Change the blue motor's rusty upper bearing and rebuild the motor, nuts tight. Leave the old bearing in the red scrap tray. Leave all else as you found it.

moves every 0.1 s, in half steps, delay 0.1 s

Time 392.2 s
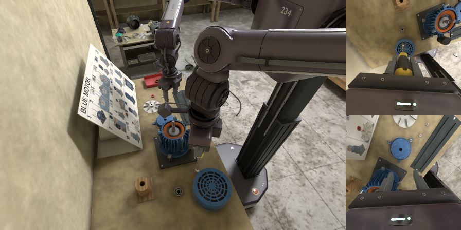C548 R493652410500600500564500577052e506555477 L514612317501600501519499598032e577521282

R535460390500480500500e484448389
R534468389500478500500e495462383
R534474389500480500500e505468384
R533482401500482500500e513476396
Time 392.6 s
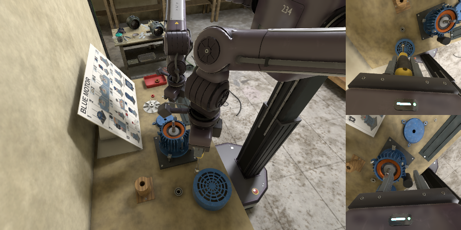C548 R499644388500600501554500584052e502546453 L514612316501600501519499598032e577520282

R527484416499484499500e517484412
R518490443499490499500
R510496469499494501500
R505498489
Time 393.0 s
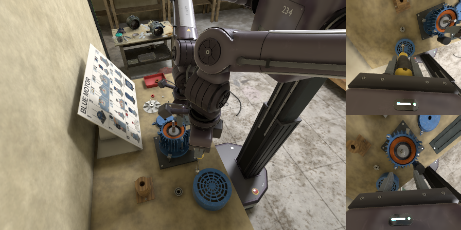C548 R505641367500600501543499590052e506542434 L514612316501600501519499598032e577520282

hold
hold
hold
hold
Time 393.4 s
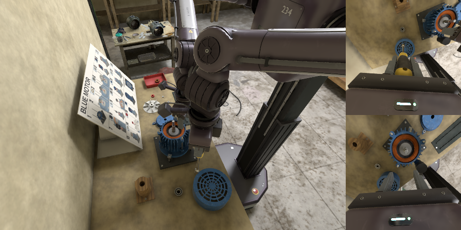C548 R506640364500600501541500591052e506542432 L514612317501600501519499598032e577520282

hold
R502498504
R500500506
R500500506
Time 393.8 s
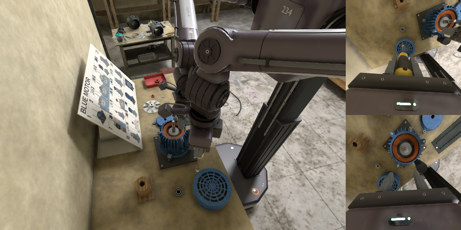C548 R506640364500600501541500591052e506542432 L514612316501600501519499598032e577520282

hold
R502498504
hold
B503501505
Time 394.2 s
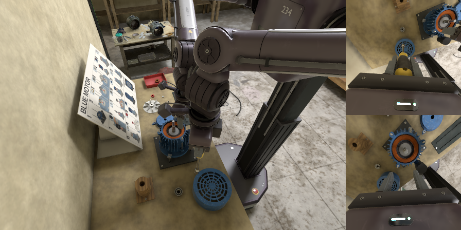C548 R505641365500600501541500591052e506542433 L514612316501600501519499598032e577520282

B511503517
B521506533
B530508547
B536510557
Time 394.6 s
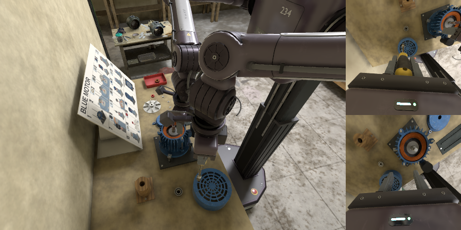C548 R503640355499600500535500594052e500542425 L515611308500600501512499599032e578520279

B538512561
B538512560
B533510553
B526508542
